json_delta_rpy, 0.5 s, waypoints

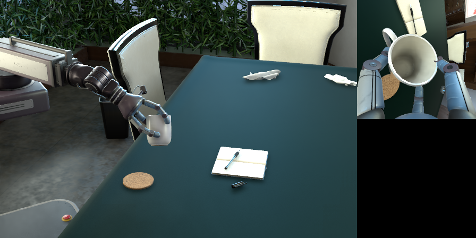R 387 -553 157, 59 -56 -59, -24 -81 53, 74, tips 0 -64 151, 26 24 151, -25 25 151. Camera -290 -1947 905, 43 80 -42, 88 -48 -1

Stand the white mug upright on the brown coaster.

{"arm": {"position": {"x": -116.1, "y": -51.6, "z": -18.3}, "rotation": {"roll": 26.6, "pitch": -10.0, "yaw": -10.8}, "grip": 0.42, "thumb": {"thumb_x": 0.0, "thumb_y": 26.2, "thumb_z": 0.9}, "index": {"index_x": -8.7, "index_y": -16.2, "index_z": -3.0}, "middle": {"middle_x": 7.2, "middle_y": -16.5, "middle_z": -2.8}}}
